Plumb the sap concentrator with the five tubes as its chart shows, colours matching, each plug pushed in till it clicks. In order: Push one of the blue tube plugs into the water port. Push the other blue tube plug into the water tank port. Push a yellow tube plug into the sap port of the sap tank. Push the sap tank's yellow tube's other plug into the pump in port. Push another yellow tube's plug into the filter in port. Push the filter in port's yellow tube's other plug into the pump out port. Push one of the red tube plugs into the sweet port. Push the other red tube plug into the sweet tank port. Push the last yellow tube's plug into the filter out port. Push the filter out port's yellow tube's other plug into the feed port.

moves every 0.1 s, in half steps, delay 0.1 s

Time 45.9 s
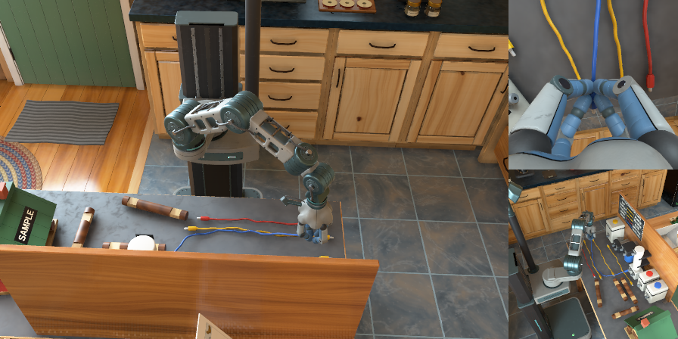C547 R550821489507600495590496543006t500489658i511500658m500515655r484500655e491732531

R440408494493520491500
R428416491494524493500
R413428489493526495500
R407438488494528498500
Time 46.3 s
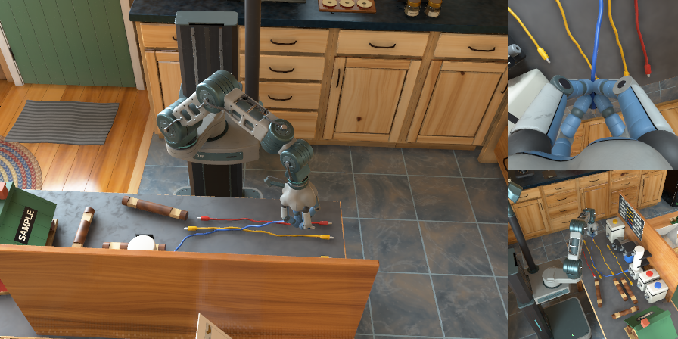C547 R538805487512599488595492531006t500489658i511500659m500515655r484500655e474721539

R404444489494530498500
R403446487494530498500
R403446487494530498500
R403446487496530498500
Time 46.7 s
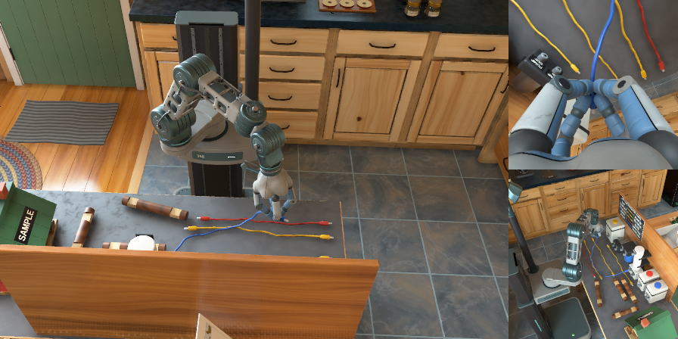C547 R518793484511598481599490510006t500490658i511500659m500515655r484500655e458714547

R403446488496530498500
R403446488494530498500
R403446487494530498500
R405446487494530498500
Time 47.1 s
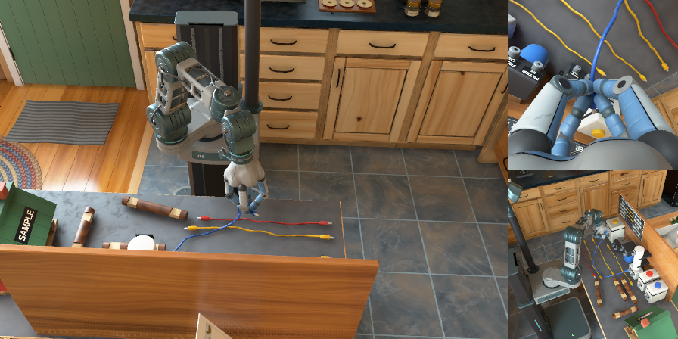C547 R497782482509596475599488488006t500490658i511500659m500515655r484500655e446711555

R405446487494530498500
R403446488496530500500
R401448488496530498500
R402454486496532498500
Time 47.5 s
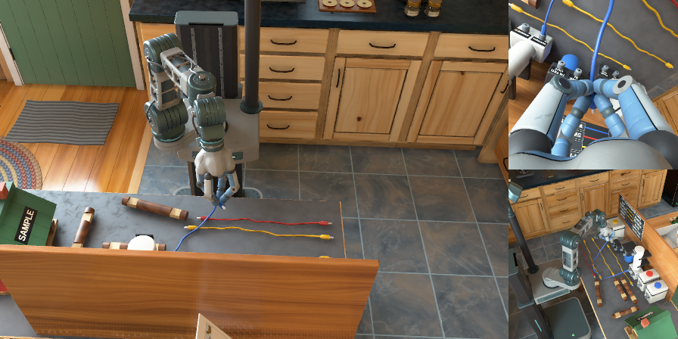C547 R477770479505595470594485468006t500490657i511500659m500515655r484500655e438709562

R397462486496532498500
R394472487498532499500e477504508
R392488488501534498500
R391506490505534498500
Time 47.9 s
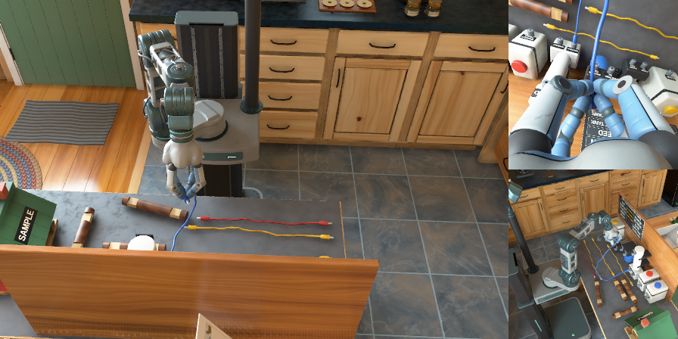C547 R454763476499595468583483447006t500490657i512500659m500515655r484500655e433709564

R394522489508532497500
R397536490510532498500
R400548494512530498500
R405556494512526498500
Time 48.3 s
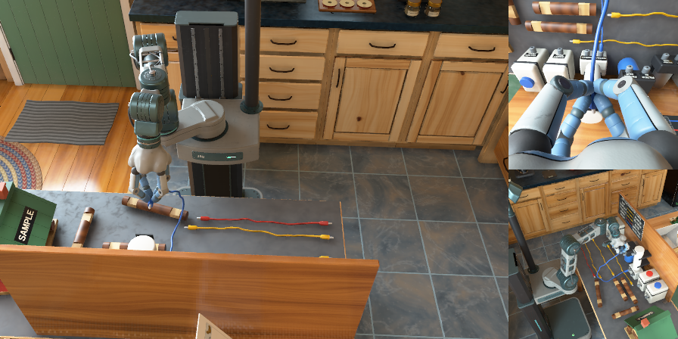C547 R432768475495597475568485428005t500490657i512500659m500515655r484500655e429711561

R407562493512520498500
R408564495510516498500
R410564496509512500500
R410566496508506501500
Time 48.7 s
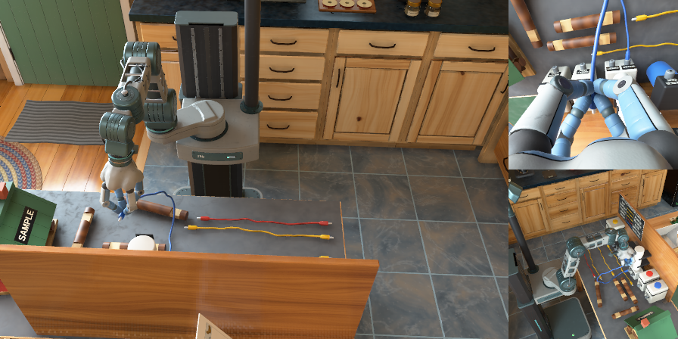C547 R412782474493598484557491418005t500491657i512500659m500515655r484500655e423714555

R412568497508498501500
R413572499506494502500e459530474
R416572498503488503500
R419574500503484503500
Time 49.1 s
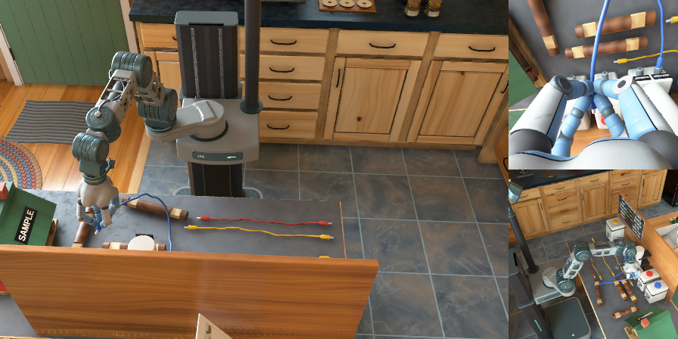C547 R393797473492599489558496419005t500491657i512500659m500515655r483500655e415720548

R429576498506484502500
R442580499506486501500
R457580499508492497500
R471580501511496494500
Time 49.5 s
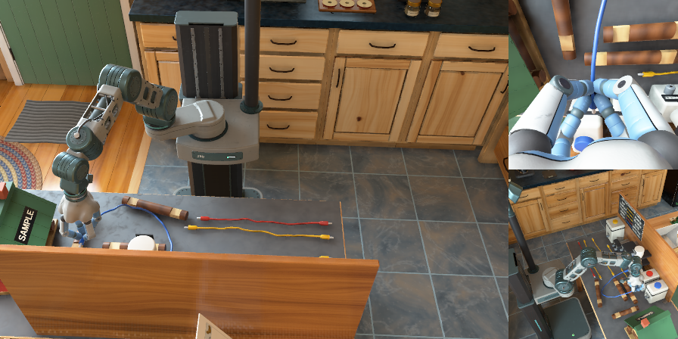C547 R379813473493600493566499425005t500491657i512500659m500515655r483500655e408728541

R482578497511500494500
R488574497511502494500
R491560500509502493500
R494544499507500494500
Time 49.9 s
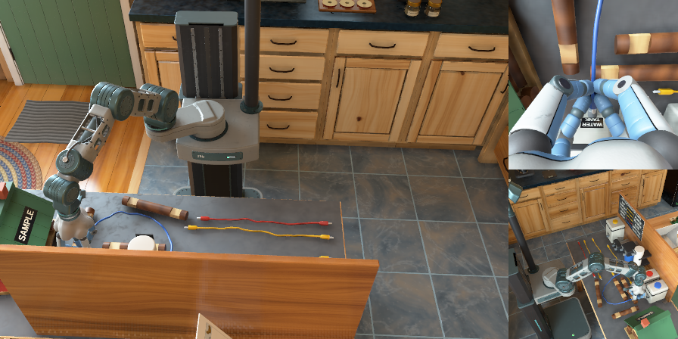C547 R375829473498600502567503425005t500491657i512500659m500515655r483500655e403737532

R498524499
hold
hold
hold
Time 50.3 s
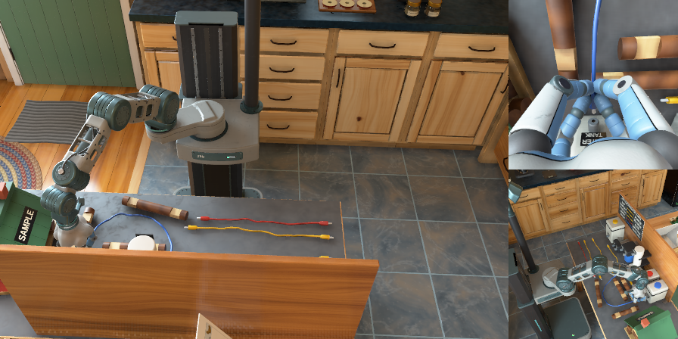C547 R375833473500600504567503426005t500491657i512500659m500515655r483500655e402739530

R500500500
hold
R499500497
R500500491500502500500
R498500484
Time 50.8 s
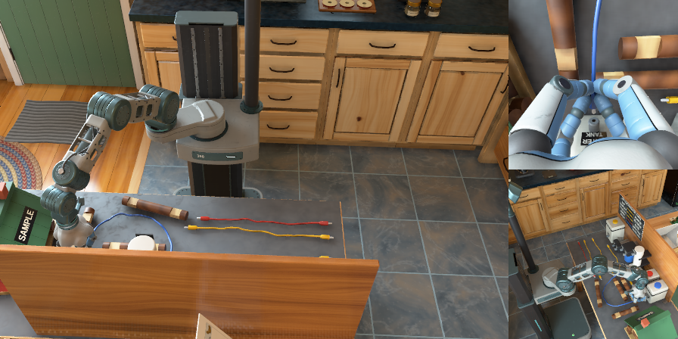C547 R374834472500600504566503425005t500491657i512500659m500515655r483500655e402740530

R501502478
R501504478497500501500
R499506482
R499506487
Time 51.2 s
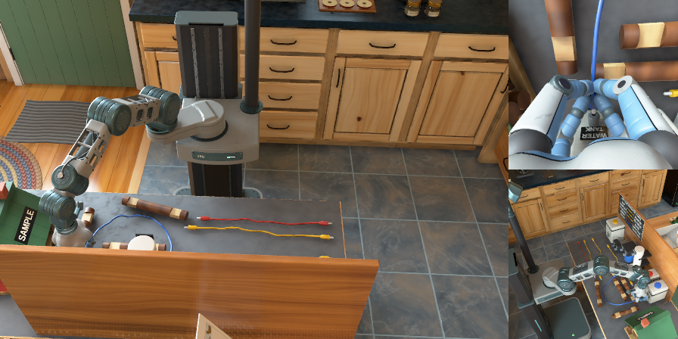C547 R374834468500600503566502425005t500491657i512500659m500515655r483500655e402742527

R501508487
R501506487
R500500489
R500498491
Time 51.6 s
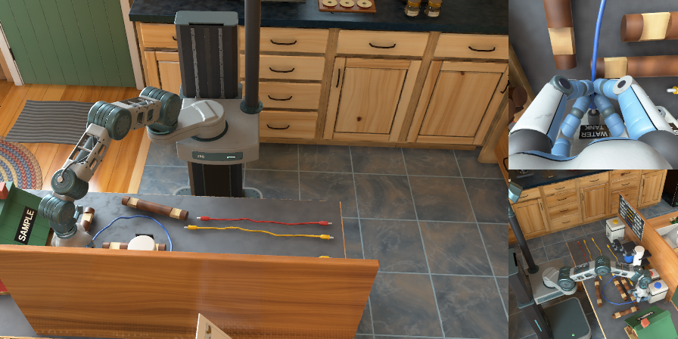C547 R374835466500600503566502425005t500491657i512500659m500515655r484500655e403744525

hold
R499498497500500500500
hold
hold
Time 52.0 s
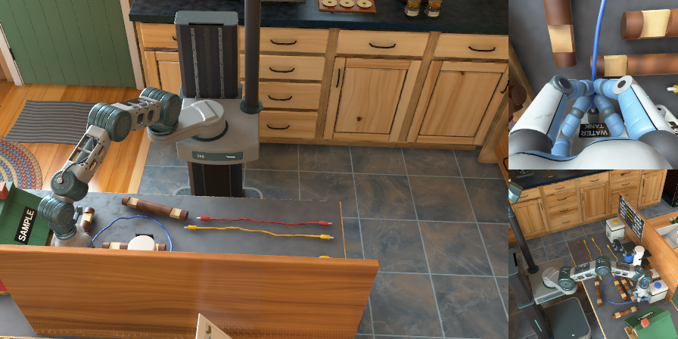C547 R374835465500600504566503425005t500490657i512500659m500515655r484500655e403745524

R499498493
R498498488
R499498482
R499498482
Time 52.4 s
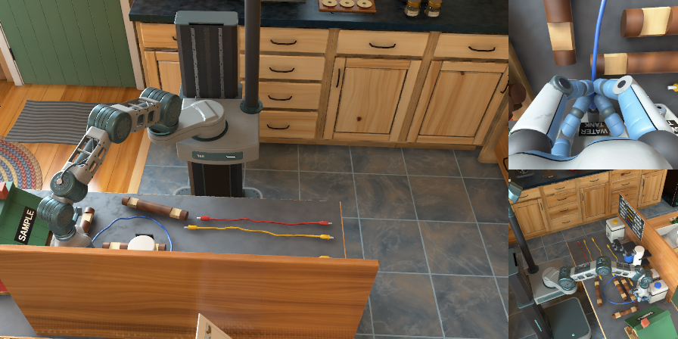C547 R374835464500600504566503425005t500490657i512500659m500515655r484500655e403746523

R499496482
R498494480
R499494478
R498494480
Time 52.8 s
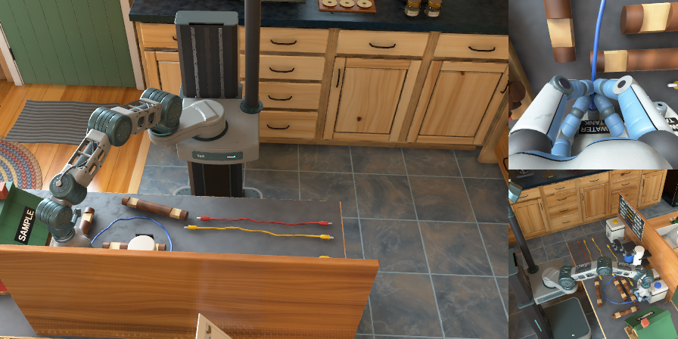C547 R374835463501600505566503425005t500490657i512500659m500515655r484500655e403748521

R499492482
R500490480m500464471
R500492480
R499496482
R498498488
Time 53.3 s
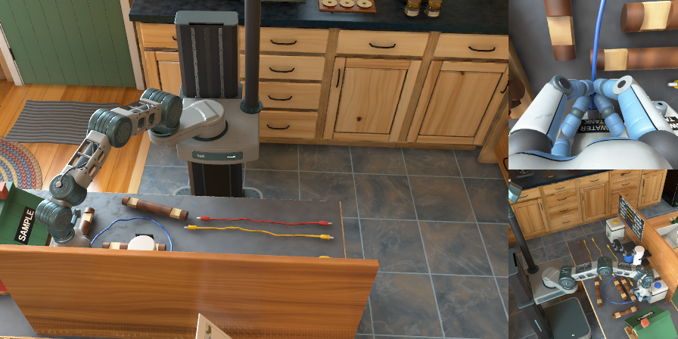C547 R374835463501600505566503425005t500490657i512500659m500515655r484500655e403748521

R501498494
R501498498e498498510
R500498500
R500500500
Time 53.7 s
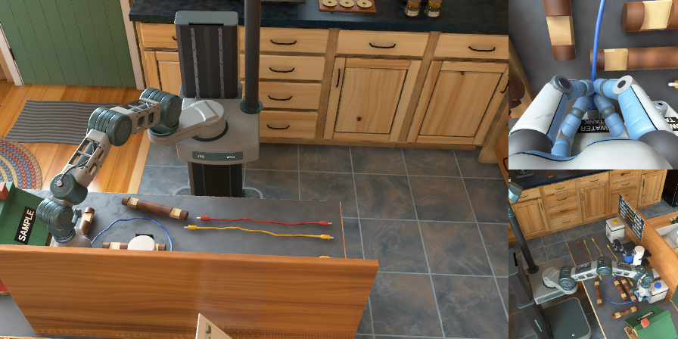C547 R374835463500600504566503425005t500490657i512500659m500515655r484500655e403747523

hold
R500498500
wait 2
Rt500527481i460500465m500467475r533500475
R500500500t500511491i479500483m500483489r518500489
Rt500492499i504500496m500503500r499500500
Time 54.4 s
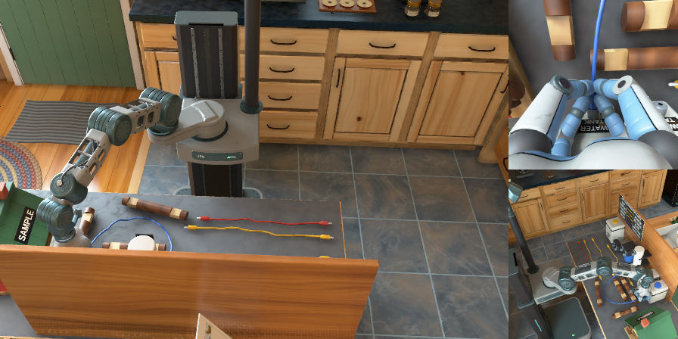C547 R374835463500600503566502425005t500490657i512500659m500515655r484500655e403747523

Rt500485501i513500499m500511503r491500503
Rt500483502i516500501m500512503r490500503
Rt500490502i511500502m500512503r490500503
Rt500498501m500510502r496500501
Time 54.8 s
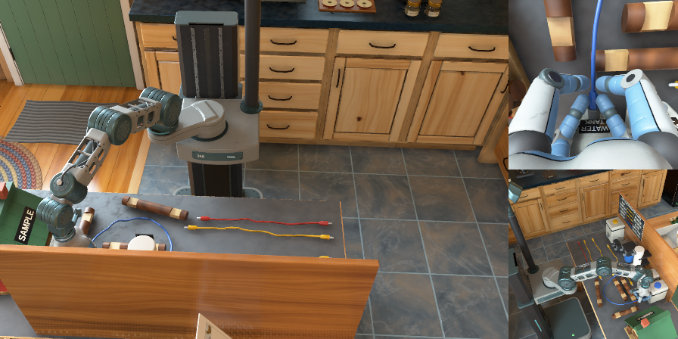C547 R374835464500600503566502425030t500474657i525500657m500523657r475500658e402747523

Rt500501500r499500500
Rm500507501r501500500
hold
hold
R504484500t500495500i505500500m500510500r496500499
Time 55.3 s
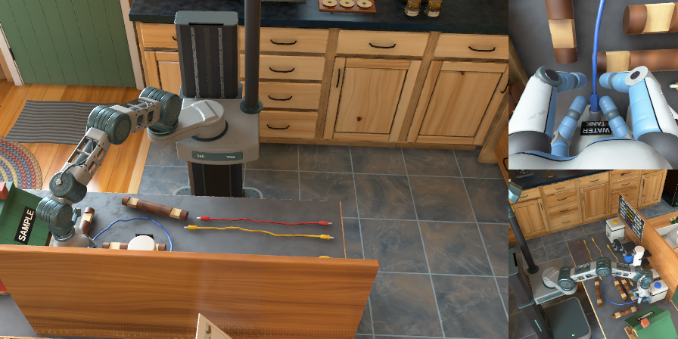C547 R373836464500600503566502425033t500475658i526500658m500527658r474500658e402747524

R505468509m500511500
R510450526499496502500t500496500m500510500r496500500
R519444547497492501500m500505500
R534454572495482502500m500497500
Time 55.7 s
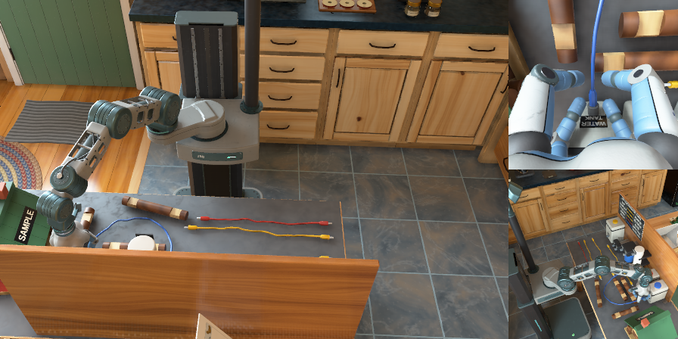C547 R375828467499600502568502427048t500470658i530500658m500537658r470500657e404738530

R552470581492474503500m500494500
R575482567490468502500m500494500
R593488547491466500500
R604494521494466499500
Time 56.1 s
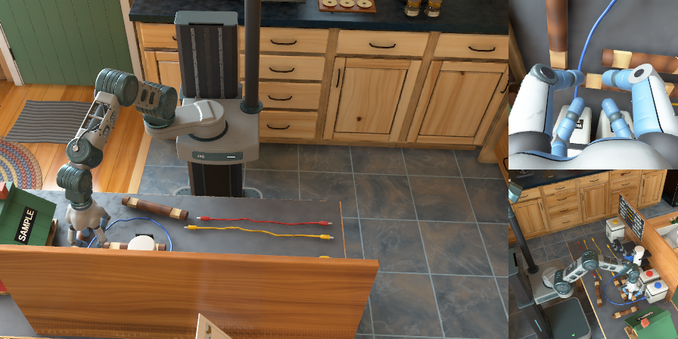C547 R388822482497600494581499441043t500470658i530500658m500532658r470500658e411724548

R608498503494468499500
R609500490494468499500e538490512
R609500486494470499500
R609502486494472499500
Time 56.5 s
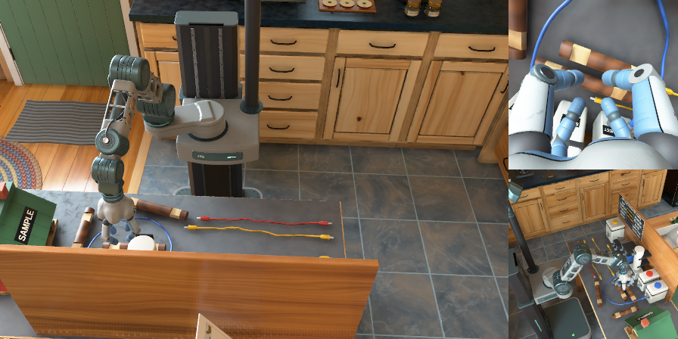C547 R411822482499599489592497462042t500470658i530500658m500531658r470500658e419720551

R607502483494470499500
R607502483494470499500
R607502485494470499500
R607502483494470499500
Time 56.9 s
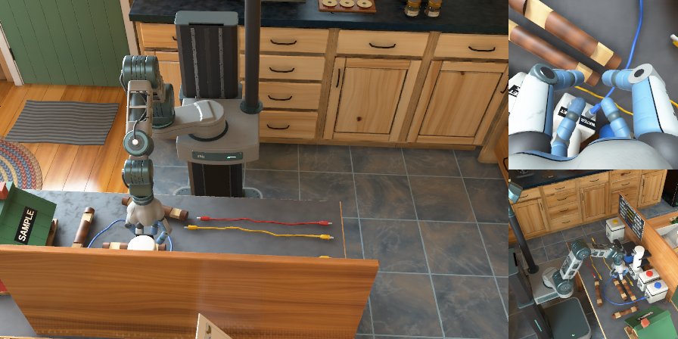C547 R433822479501599484598496483042t500470658i530500658m500531658r470500658e428719549

R607502483494470499500
R607502483494470499500
R609502484492470499500e542508483
R609502484492472499500e541514485
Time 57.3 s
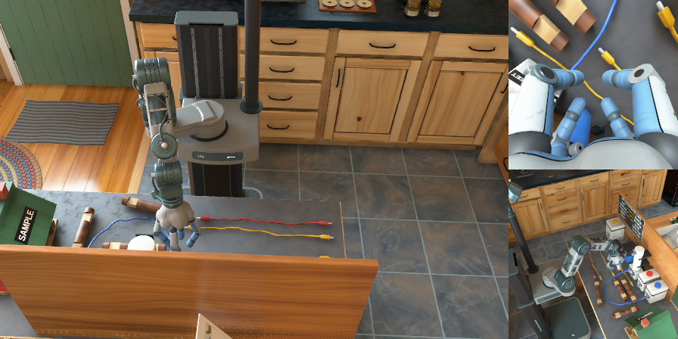C547 R456823475505598480600496505042t500470658i530500658m500531658r470500658e437720545

R607500483493472501500
R605500484493470501500
R607502483492470499500
R607502483492470499500
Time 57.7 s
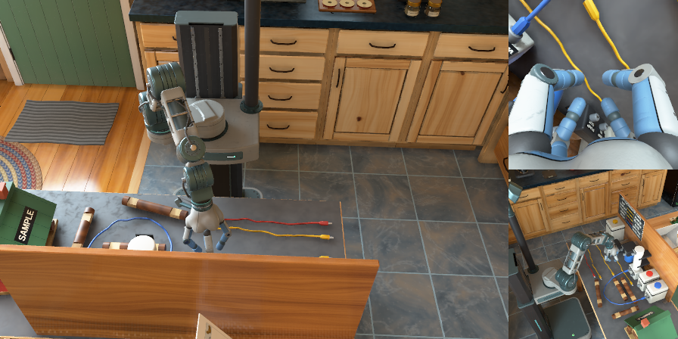C547 R479823471509597477596497526042t500470658i530500658m500531658r470500658e447722541

R607500483492470499500
R607502483494470499500
R607502483494472499500
R606502482491472500500
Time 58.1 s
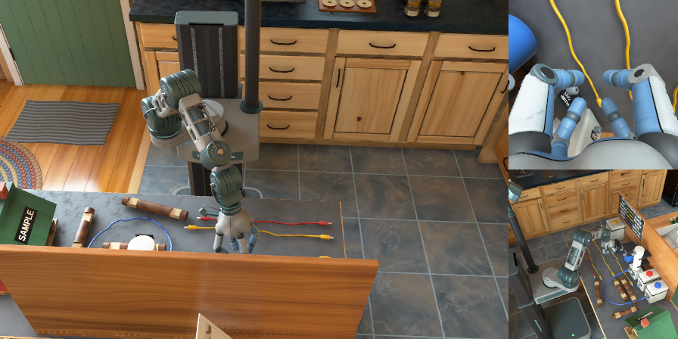C547 R505823467516596475587499549042t500470658i530500658m500531658r470500658e459726535

R606502482491470500500
R603502484494472499500e554528475
R593502486494474499500e547528481
R570502489494480499500
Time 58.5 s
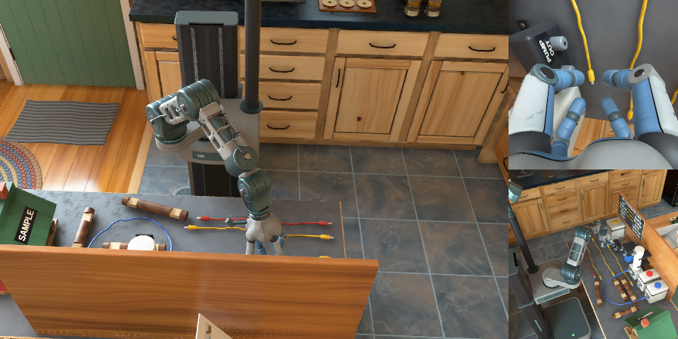C547 R524824464520595474577501564042t500470658i530500658m500531658r470500658e470731530

R547500492496488498500
R523500497498494499500
hold
hold
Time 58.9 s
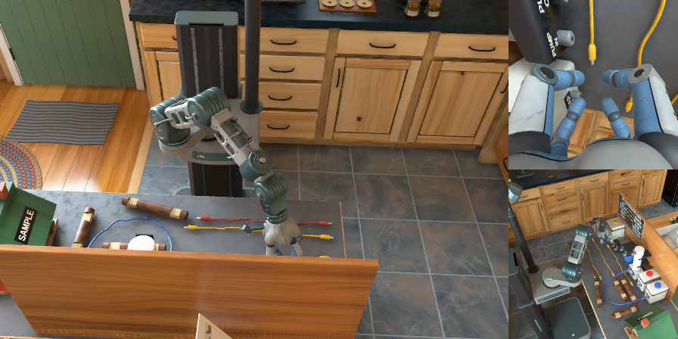C547 R533824463522594474571503570042t500470658i530500658m500531658r470500658e474733528

hold
hold
R502510496500502504500t500503499i495500498m500495498r505500498
R506524492499502513500t500512495i481500492m500481492r519500492
